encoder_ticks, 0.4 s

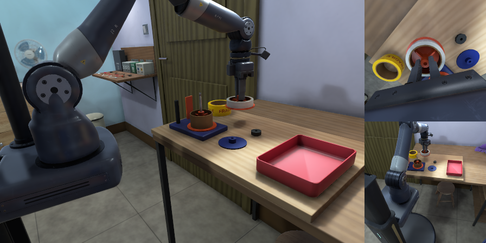R joints -4 52 59 0 69 -162, 632 41 926, 0 0 -100, -24 -97 0, 19. Torso joints 500. Base. Camera 118 -603 1134, 37 86 -34, 90 -42 -8
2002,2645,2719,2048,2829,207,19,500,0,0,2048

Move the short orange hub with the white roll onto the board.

2003,2710,2731,2047,2747,206,0,500,0,0,2048
